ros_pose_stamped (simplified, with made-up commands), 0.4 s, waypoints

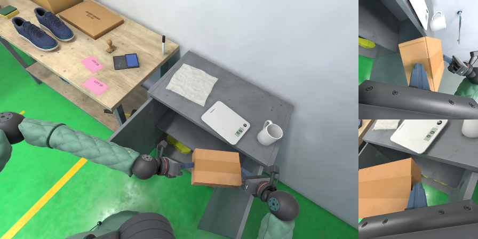R 183 -674 962, 71 -2 -71, -22 -96 -19, 0. L 277 -476 953, -14 -90 -41, -57 -27 78, 0. Camera 136 -289 1682, 43 -25 -87, -33 -94 11
right_pose: {position: {x: 0.1830, y: -0.6745, z: 0.9620}, orientation: {x: -0.914, y: 0.136, z: -0.381, w: 0.045}}
right_gripper: {position: 0.0000}
left_pose: {position: {x: 0.2766, y: -0.4756, z: 0.9527}, orientation: {x: 0.789, y: -0.289, z: 0.109, w: 0.532}}
left_gripper: {position: 0.0000}

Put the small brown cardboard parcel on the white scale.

right_pose: {position: {x: 0.2203, y: -0.7443, z: 1.0357}, orientation: {x: -0.915, y: 0.121, z: -0.382, w: 0.056}}
left_pose: {position: {x: 0.3041, y: -0.5494, z: 1.0277}, orientation: {x: 0.791, y: -0.276, z: 0.115, w: 0.533}}
